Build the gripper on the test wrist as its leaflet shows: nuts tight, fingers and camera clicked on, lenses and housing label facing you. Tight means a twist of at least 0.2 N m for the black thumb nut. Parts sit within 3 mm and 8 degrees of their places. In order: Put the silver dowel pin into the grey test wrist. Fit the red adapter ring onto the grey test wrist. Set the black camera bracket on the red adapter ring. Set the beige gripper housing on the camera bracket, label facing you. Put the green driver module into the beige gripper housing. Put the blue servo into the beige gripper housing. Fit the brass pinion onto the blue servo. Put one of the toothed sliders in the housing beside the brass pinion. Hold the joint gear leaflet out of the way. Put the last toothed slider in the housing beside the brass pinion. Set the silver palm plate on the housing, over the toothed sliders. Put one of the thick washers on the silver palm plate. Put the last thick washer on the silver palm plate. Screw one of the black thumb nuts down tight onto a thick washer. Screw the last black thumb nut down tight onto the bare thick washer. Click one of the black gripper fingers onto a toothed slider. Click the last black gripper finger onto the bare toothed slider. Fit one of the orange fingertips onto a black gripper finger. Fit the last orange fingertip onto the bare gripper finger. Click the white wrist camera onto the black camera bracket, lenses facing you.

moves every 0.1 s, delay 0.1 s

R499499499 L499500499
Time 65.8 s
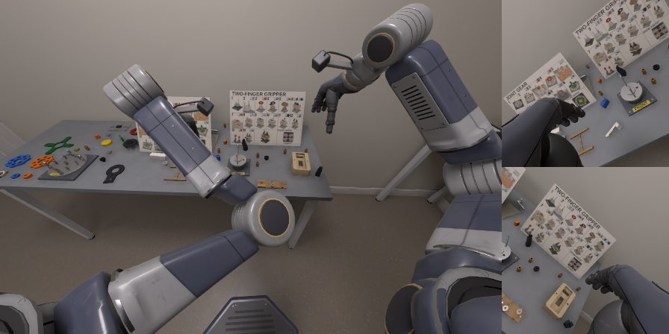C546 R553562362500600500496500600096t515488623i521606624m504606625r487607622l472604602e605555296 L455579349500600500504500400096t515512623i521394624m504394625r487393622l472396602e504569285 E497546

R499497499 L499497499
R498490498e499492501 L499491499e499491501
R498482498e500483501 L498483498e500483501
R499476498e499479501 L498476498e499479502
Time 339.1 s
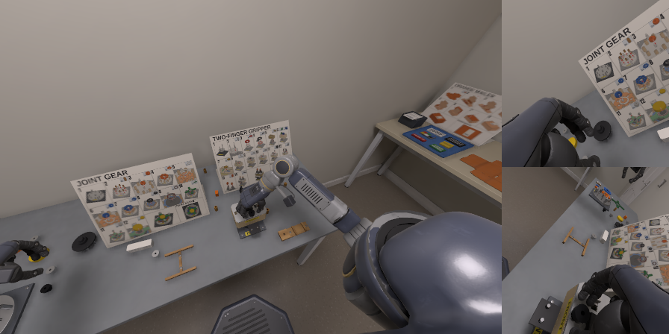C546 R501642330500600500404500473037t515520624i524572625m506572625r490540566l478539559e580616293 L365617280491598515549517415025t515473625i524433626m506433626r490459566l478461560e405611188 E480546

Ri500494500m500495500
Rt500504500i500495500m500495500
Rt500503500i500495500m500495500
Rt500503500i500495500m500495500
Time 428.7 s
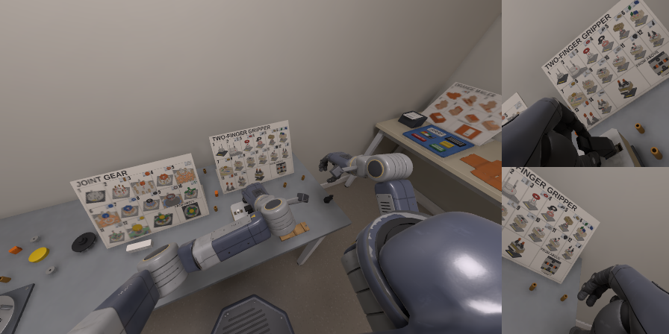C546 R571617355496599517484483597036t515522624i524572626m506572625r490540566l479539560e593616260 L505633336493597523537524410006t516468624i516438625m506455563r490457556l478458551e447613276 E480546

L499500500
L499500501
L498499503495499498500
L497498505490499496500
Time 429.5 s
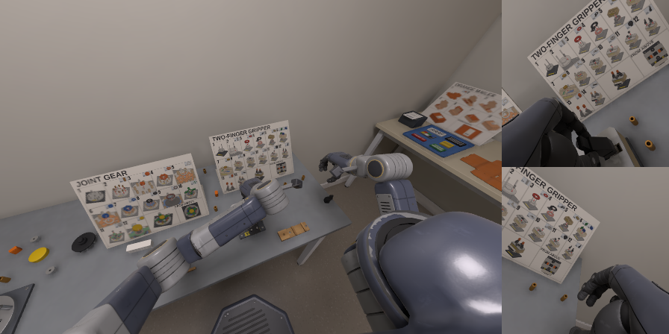C546 R571617355496599517484483597036t515522624i524572626m506572625r490540566l479539560e593616260 L504634339500600506538505408006t516468624i516438625m506455563r490457556l478458551e448610278 E480546

L500500499498500499500
hold
L499499499500500500500
hold
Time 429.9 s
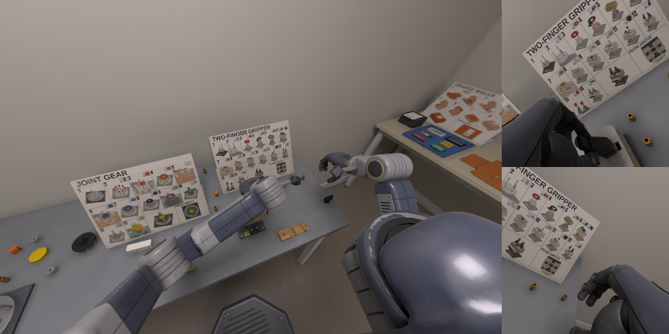C546 R571617355496599517484483597036t515522624i524572626m506572625r490540566l479539560e593616260 L504634339501600502538502408006t516468624i516438625m506455563r490457556l478458551e448610278 E480546

Lt503479493i503519493l500500501
L500502499t504467485i505531485m500500501r500500501
L500505498t506459478i508538478
L499506498i507539477e498500500
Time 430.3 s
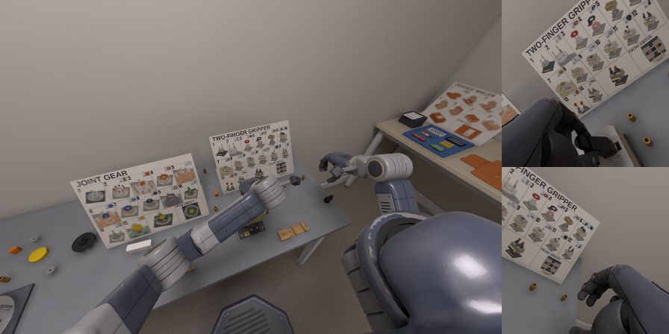C546 R571617355496599517484483597036t515522624i524572626m506572625r490540566l479539560e593616260 L504635340501600502538501408005t516467624i517438625m506455563r490457557l478458551e448610278 E480546

L499506499m500500499r499500499
L499506499t505461479l500500499
L499507498
L500510498
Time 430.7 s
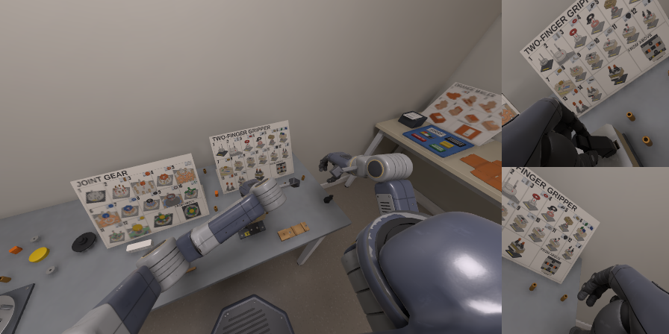C546 R571617355496599517484483597036t515522624i524572626m506572625r490540566l479539560e593616260 L504637340501600503538502408004t516466624i516438625m506455563r489457556l478458551e448610278 E480546

L500511499
L500511498
hold
hold
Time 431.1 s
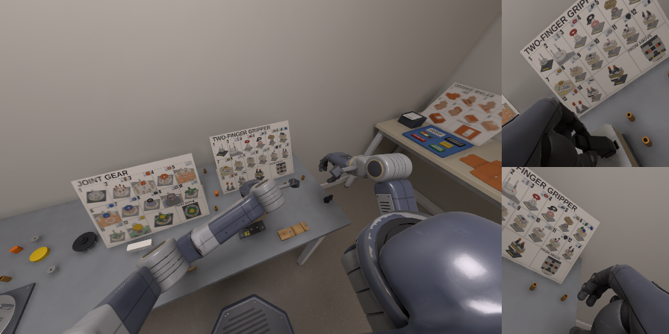C546 R571617355496599517484483597036t515522624i524572626m506572625r490540566l479539560e593616261 L504637341501600503538503408004t515465624i516438625m506455563r489457556l478458551e448611278 E480546

L499505498
L499500498
L499498499
L499496498
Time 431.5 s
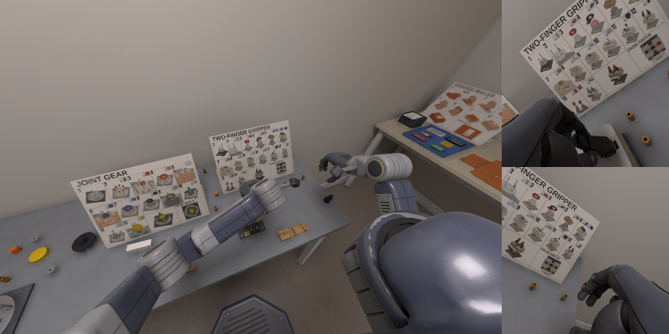C546 R571617355496599517484483597036t515522624i524572626m506572625r490540566l479539560e593616260 L504637340501600502538502408004t515465624i516438625m506455563r489457556l478458551e448610278 E480546

L499496497
hold
hold
hold
Lt502479492i503522492
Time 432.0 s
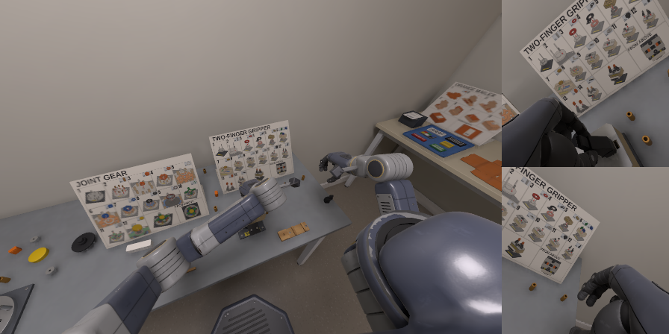C546 R571617355496599517484483597036t515522624i524572626m506572625r490540566l479539560e593616260 L504636339501600502538501408004t515466624i516438625m506455563r489457556l478458551e448610277 E480546

Lt500499500i500501500
Lt500501500i500498500
L499497499t500502500i501497500
Lt500503499i500497499
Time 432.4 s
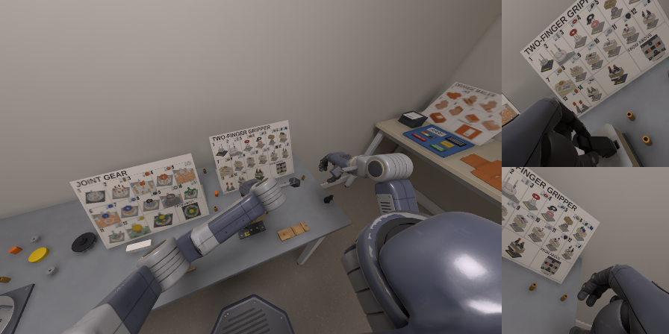C546 R571617355496599517484483597036t515522624i524572626m506572625r490540566l479539560e593616260 L504636339501600502538502408008t515468624i515435626m506455562r489457556l478458551e448610278 E480546

Lt500506500i500496500m500501503r500501502l500501501
Lm500501507r501503503l501503503
Li499500500m500501509r500502506l501501504
Lr500501504l501501503
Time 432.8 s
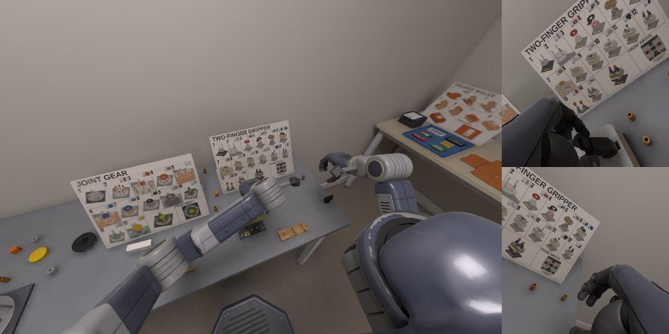C546 R571617355496599517484483597036t515522624i524572626m506572625r490540566l479539560e593616260 L504636339501600502538502408014t515473624i516431626m506456567r490459558l478460553e448610278 E480546

Lm500500502l501500506
Li500501500m500500502r500500502
Lm500500502
Lr500500502
